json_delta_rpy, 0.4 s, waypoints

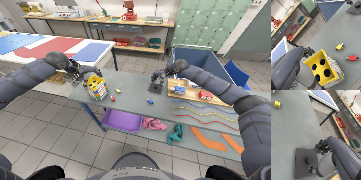R 607 -157 921, 0 0 -100, 80 60 0, 46, tips 15 17 124, 21 77 125, 4 77 125, -12 78 122, -28 80 109. L 547 261 993, -1 3 -100, -89 45 2, 96, tips 15 18 120, 21 -111 121, 4 -111 122, -13 -112 119, -28 -109 99. Camera 129 0 1386, 66 0 -75, 0 -100 0

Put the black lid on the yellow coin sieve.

{"right": {"position": {"x": -0.4, "y": -0.9, "z": -13.7}, "grip": 0.45, "thumb": {"thumb_x": 0.1, "thumb_y": 1.9, "thumb_z": 0.0}, "index": {"index_x": 0.0, "index_y": -2.0, "index_z": 0.0}, "middle": {"middle_x": 0.0, "middle_y": -2.1, "middle_z": 0.0}, "ring": {"ring_x": 0.0, "ring_y": -2.1, "ring_z": 0.0}, "little": {"little_x": 0.0, "little_y": -1.6, "little_z": 0.0}}, "left": {"position": {"x": -0.3, "y": 0.6, "z": 15.9}, "rotation": {"roll": 0.0, "pitch": 0.0, "yaw": 0.2}, "thumb": {"thumb_x": 0.1, "thumb_y": 0.1, "thumb_z": -0.1}, "index": {"index_x": -0.1, "index_y": -0.1, "index_z": -0.1}, "middle": {"middle_x": 0.0, "middle_y": -0.1, "middle_z": -0.1}, "ring": {"ring_x": 0.1, "ring_y": -0.1, "ring_z": -0.1}, "little": {"little_x": -0.9, "little_y": 0.1, "little_z": -0.1}}}
